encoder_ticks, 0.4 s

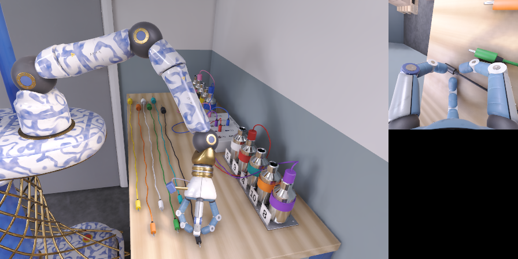R joints 9 65 -25 88 -31 34 -63, 466 -369 10, -21 -59 -78, 26 73 -63, 25, tips 0 -20 133, 19 10 132, -19 10 132. Torso joints 556. Base. Camera 317 -792 559, 25 85 -47, 97 -25 6
2146,2787,1767,3046,1692,2430,1329,25,0,-20,133,19,10,132,-19,10,132,556,0,0,2048

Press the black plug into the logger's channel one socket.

2147,2794,1767,3042,1692,2429,1330,13,0,-13,132,12,7,133,-12,7,133,556,0,0,2048
